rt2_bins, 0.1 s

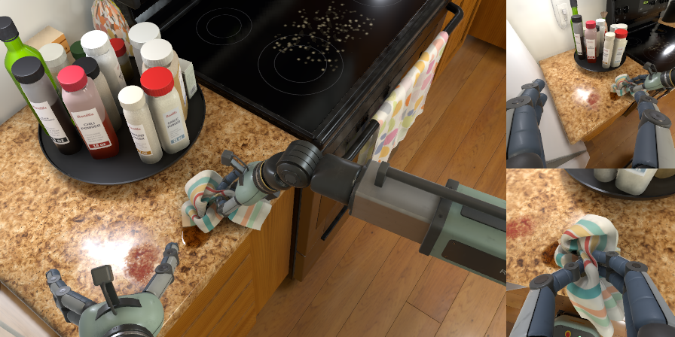R 706 -56 971, 60 15 -79, 24 -97 0, 4, tips 0 -11 143, 12 10 145, -12 10 145. L 638 220 1227, 74 -44 -51, -55 -83 -8, 126, tips 0 75 145, 12 -74 147, -12 -74 147. Camera 331 302 1820, 36 -43 -83, -80 -60 -3

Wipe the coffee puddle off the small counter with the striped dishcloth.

0 127 135 122 128 128 132 255 128 128 128 128 128 128 128 128 128 128 128 128 128 128 128 0 128 128 128 128 128 128 128 128 128
